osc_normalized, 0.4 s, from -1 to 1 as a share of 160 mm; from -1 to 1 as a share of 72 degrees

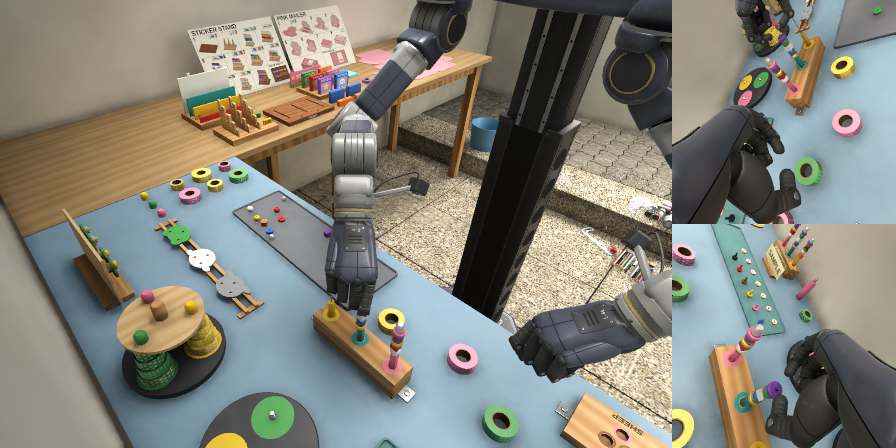R 587 67 947, 2 2 -100, 68 73 3, 13, tips 18 27 106, 17 66 108, 6 44 74, -10 41 64, -21 39 58. L 472 320 942, 1 -2 -100, -66 75 -2, 9, tips 17 -30 107, 18 -64 108, 6 -44 74, -10 -40 66, -21 -39 59. Base. Camera 907 356 1444, -53 -58 -62, -74 67 0

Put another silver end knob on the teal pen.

[-0.084, -0.218, 0.169, 0.000, -0.001, 0.060, 0.73, 0.000, 0.000, 0.000, 0.000, 0.000, 0.000, 0.000, 0.000, 0.000, 0.001, -0.001, 0.013, 0.000, 0.000, 0.000, 0.001, 0.002, -0.001, 0.000, 0.000, 0.000, 0.81, 0.000, 0.000, 0.000, 0.000, 0.000, 0.000, 0.000, 0.000, 0.000, 0.000, 0.000, 0.000, 0.000, 0.000, 0.000, 0.000, 0.000, 0.000]
